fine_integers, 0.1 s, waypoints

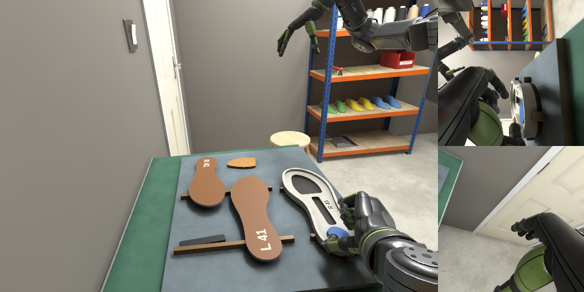R 423 -304 294, 0 0 -100, 100 0 0, 96, tips 15 -12 123, 21 106 124, 4 106 125, -13 107 122, -28 104 102. L 335 253 41, 58 -56 -60, 53 81 -24, 25, tips 16 -19 107, 16 -74 108, 6 -45 63, -11 -43 56, -22 -42 51. Base. Camera 416 656 394, 29 -86 -42, -96 -28 -8
42306,-30352,29368,-22217,-22198,17,9600,1496,-1202,12307,2111,10563,12425,395,10632,12533,-1254,10667,12163,-2815,10435,10223,33501,25258,4120,5231,22121,-5846,2537,1582,-1890,10664,1634,-7382,10794,648,-4471,6296,-1052,-4265,5581,-2209,-4178,5066,0,0,0

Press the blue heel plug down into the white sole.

42327,-30421,29344,-22220,-22201,8,9600,1492,-1200,12307,2112,10562,12425,393,10631,12533,-1256,10666,12164,-2816,10434,10224,33537,25295,4200,5221,22083,-5776,2690,1653,-1841,10631,1662,-7596,10789,648,-4371,6896,-1052,-4165,5981,-2209,-3978,5466,-46,70,3
